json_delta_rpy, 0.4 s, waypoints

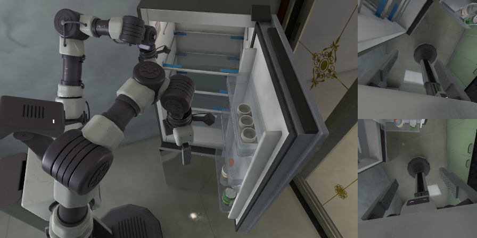R 440 -76 1413, 0 0 -100, 0 -100 0, 104. L 432 333 1321, 4 -3 -100, -4 -100 3, 92. Camera 354 -454 2048, 13 60 -79, 96 -27 -4

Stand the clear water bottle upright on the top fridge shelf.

{"right": {"position": {"x": -0.7, "y": 0.8, "z": 0.2}, "rotation": {"roll": 0.1, "pitch": -0.1, "yaw": 0.0}}, "left": {"position": {"x": -3.9, "y": -22.9, "z": -106.3}, "rotation": {"roll": -12.7, "pitch": -23.7, "yaw": -8.5}}}
